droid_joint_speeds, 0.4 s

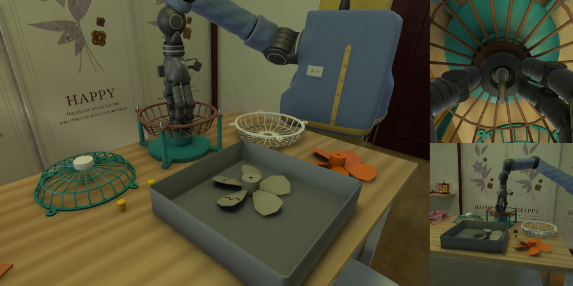R joints 131 43 -123 110 -78 25 87, 716 -298 112, 0 0 -100, 44 90 0, 43, tips 0 -34 177, 15 31 178, -15 30 178. Torso joints 459. Base. Camera 1295 236 384, -75 -51 -43, -56 83 -1

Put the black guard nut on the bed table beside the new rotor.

[0.09, -0.04, -0.13, 0.01, 0.11, 0.05, -1.78, 0.82, 0.000, 0.000, 0.000, 0.000, 0.000, 0.000, 0.000, 0.000, 0.000, 0.000, 0.000, 0.000, 0.000]
